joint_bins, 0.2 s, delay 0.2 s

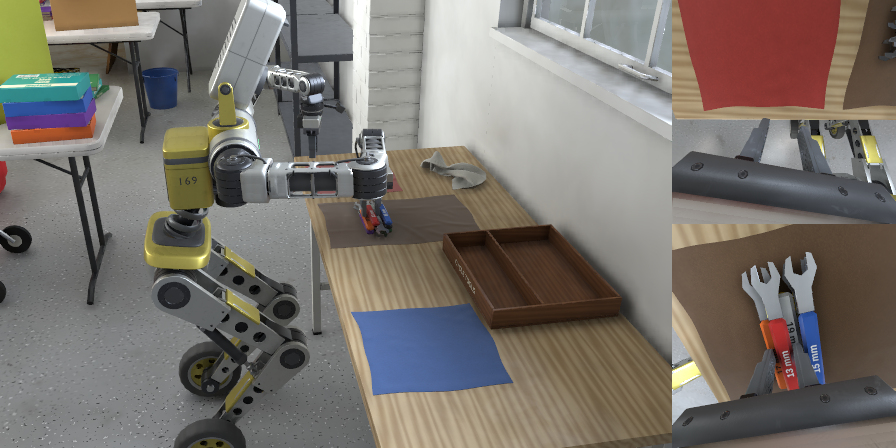R joints 93 18 -94 97 -88 87 -10, 410 -14 38, 0 0 -100, 100 0 0, 26. L joints 117 76 -101 137 106 -96 48, 288 266 117, 0 0 -100, -22 -97 0, 40. Torso joints 219. Base. Camera 51 -1626 866, 14 87 -47, 99 -16 0

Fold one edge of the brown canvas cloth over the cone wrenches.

132 128 131 128 132 132 128 60 128 128 128 128 128 128 128 93 128 128 128 128
